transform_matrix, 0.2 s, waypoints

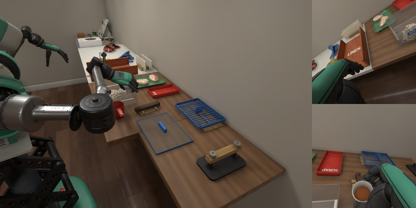R 561 -121 152, 39 23 -89, 74 -65 16, 39, tips 15 16 124, 21 70 125, 3 70 125, -12 63 122, -28 90 109. L 345 392 202, 0 0 -100, -100 0 0, 96, tips 15 12 123, 21 -106 124, 4 -106 125, -13 -107 122, -28 -104 102. Base. Camera 132 -839 560, 55 64 -53, 76 -65 0
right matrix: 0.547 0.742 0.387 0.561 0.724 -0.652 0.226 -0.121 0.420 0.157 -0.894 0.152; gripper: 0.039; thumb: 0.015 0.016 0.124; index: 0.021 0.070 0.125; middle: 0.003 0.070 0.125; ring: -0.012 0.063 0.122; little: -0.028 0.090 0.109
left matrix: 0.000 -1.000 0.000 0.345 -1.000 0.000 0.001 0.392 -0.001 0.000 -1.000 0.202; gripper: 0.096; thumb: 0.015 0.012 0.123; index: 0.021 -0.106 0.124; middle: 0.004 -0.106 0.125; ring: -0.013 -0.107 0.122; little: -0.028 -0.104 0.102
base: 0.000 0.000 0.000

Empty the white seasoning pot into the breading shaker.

right matrix: 0.346 0.893 0.288 0.580 0.856 -0.426 0.294 -0.014 0.385 0.145 -0.912 0.169; gripper: 0.025; thumb: 0.016 0.029 0.123; index: 0.021 0.062 0.124; middle: 0.004 0.064 0.123
left matrix: 0.000 -1.000 0.000 0.345 -1.000 0.000 0.000 0.392 0.000 0.000 -1.000 0.202
